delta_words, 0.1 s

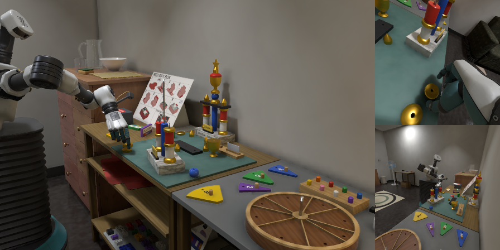R -254 444 1327, 19 98 9, 42 0 -91, 39, tips 15 9 125, 15 84 125, 7 44 74, -10 40 66, -21 39 60. Base. Camera 1210, 0 27 96, 100 0 0

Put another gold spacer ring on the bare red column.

R down 1 close 1t500502500i500497500m500500501r500500500l500500500 B500500500
